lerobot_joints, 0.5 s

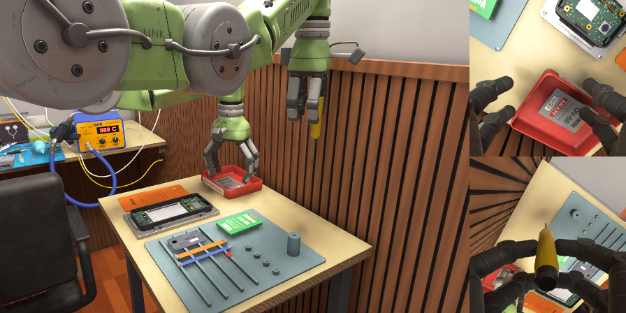R joints -12 35 37 46 105 164 -90, 627 -86 1061, 0 0 -100, -89 -46 0, 11, tips 19 -14 130, 18 13 131, -18 6 130, -18 -6 130. L joints -6 32 18 48 138 122 80, 630 138 889, 0 0 -100, -43 90 0, 74, tips 19 45 147, 18 -45 147, -18 -46 147, -18 45 147. Torso joints 770. Base. Camera 116 -478 1218, 61 72 -34, 76 -65 0
{"right_j1.pos": -11.6, "right_j2.pos": 35.5, "right_j3.pos": 37.0, "right_j4.pos": 45.6, "right_j5.pos": 105.4, "right_j6.pos": 164.2, "right_j7.pos": -90.3, "right_grip.pos": 9, "right_thumb_x.pos": 18.7, "right_thumb_y.pos": -14.3, "right_thumb_z.pos": 130.4, "right_index_x.pos": 18.4, "right_index_y.pos": 12.7, "right_index_z.pos": 130.9, "right_middle_x.pos": -18.4, "right_middle_y.pos": 6.0, "right_middle_z.pos": 129.7, "right_ring_x.pos": -18.4, "right_ring_y.pos": -5.6, "right_ring_z.pos": 129.7, "left_j1.pos": -6.4, "left_j2.pos": 32.2, "left_j3.pos": 18.0, "left_j4.pos": 48.1, "left_j5.pos": 137.9, "left_j6.pos": 121.5, "left_j7.pos": 80.3, "left_grip.pos": 59, "left_thumb_x.pos": 18.6, "left_thumb_y.pos": 45.0, "left_thumb_z.pos": 146.8, "left_index_x.pos": 18.4, "left_index_y.pos": -45.1, "left_index_z.pos": 146.8, "left_middle_x.pos": -18.4, "left_middle_y.pos": -45.5, "left_middle_z.pos": 146.6, "left_ring_x.pos": -18.4, "left_ring_y.pos": 45.4, "left_ring_z.pos": 146.9, "t1.pos": 769.6, "forward.pos": 0.0, "left.pos": 0.0, "turn_left.pos": 0.0}

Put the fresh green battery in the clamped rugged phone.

{"right_j1.pos": -11.6, "right_j2.pos": 35.5, "right_j3.pos": 36.9, "right_j4.pos": 45.7, "right_j5.pos": 105.4, "right_j6.pos": 164.2, "right_j7.pos": -90.3, "right_grip.pos": 0, "right_thumb_x.pos": 18.2, "right_thumb_y.pos": -5.8, "right_thumb_z.pos": 126.3, "right_index_x.pos": 21.4, "right_index_y.pos": -2.1, "right_index_z.pos": 122.0, "right_middle_x.pos": -18.4, "right_middle_y.pos": -5.4, "right_middle_z.pos": 122.2, "right_ring_x.pos": -18.4, "right_ring_y.pos": 5.8, "right_ring_z.pos": 122.2, "left_j1.pos": -16.5, "left_j2.pos": 24.2, "left_j3.pos": 18.6, "left_j4.pos": 61.1, "left_j5.pos": 132.4, "left_j6.pos": 130.8, "left_j7.pos": 133.0, "left_grip.pos": 59, "left_thumb_x.pos": 18.6, "left_thumb_y.pos": 45.2, "left_thumb_z.pos": 146.8, "left_index_x.pos": 18.4, "left_index_y.pos": -45.0, "left_index_z.pos": 146.8, "left_middle_x.pos": -18.4, "left_middle_y.pos": -45.4, "left_middle_z.pos": 146.7, "left_ring_x.pos": -18.4, "left_ring_y.pos": 46.1, "left_ring_z.pos": 146.9, "t1.pos": 769.6, "forward.pos": 0.1, "left.pos": 0.0, "turn_left.pos": 0.0}
